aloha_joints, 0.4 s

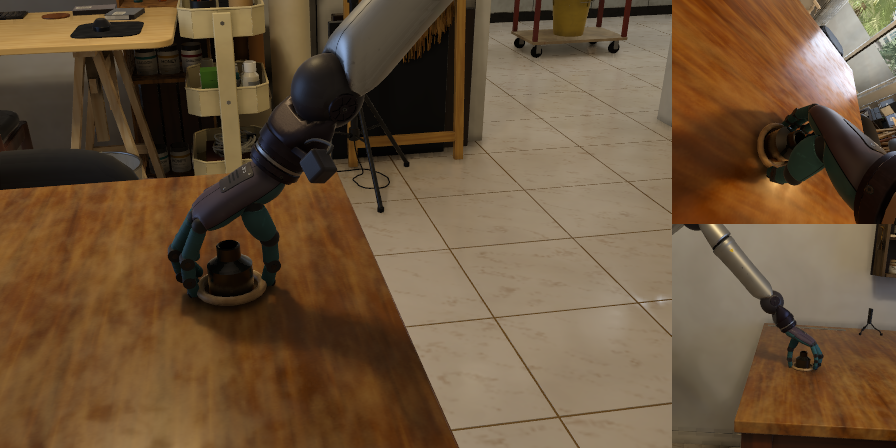R joints -33 64 9 73 -34 6 19, 567 438 814, 5 -3 -100, 68 74 1, 68, tips 15 6 124, 21 89 126, 4 89 126, -12 84 121, -28 85 109. Torso joints 707. Camera 31 962 1227, 54 -73 -42, -81 -59 -2
[-0.584, 1.120, 0.165, 1.276, -0.592, 0.112, 0.327, 0.70, 0.015, 0.006, 0.124, 0.021, 0.089, 0.126, 0.004, 0.089, 0.126, -0.012, 0.084, 0.121, -0.028, 0.085, 0.109, 0.707]

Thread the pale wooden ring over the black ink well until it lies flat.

[-0.584, 1.120, 0.166, 1.275, -0.592, 0.112, 0.327, 0.83, 0.015, -0.001, 0.124, 0.021, 0.096, 0.126, 0.004, 0.095, 0.126, -0.012, 0.092, 0.121, -0.028, 0.091, 0.108, 0.707]
